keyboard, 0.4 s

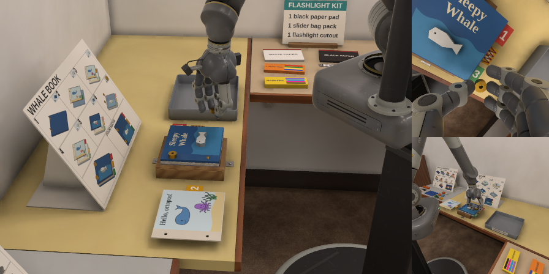R 19 693 1298, -5 99 10, -43 -11 90, 17, tips 0 -21 176, 30 18 177, 0 20 178, -30 18 177. Base. Camera 804, -1 52 85, 100 1 0

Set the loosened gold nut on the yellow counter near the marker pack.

> d11 r1 w95 k1 e1 l1 x15 index 0 1 0
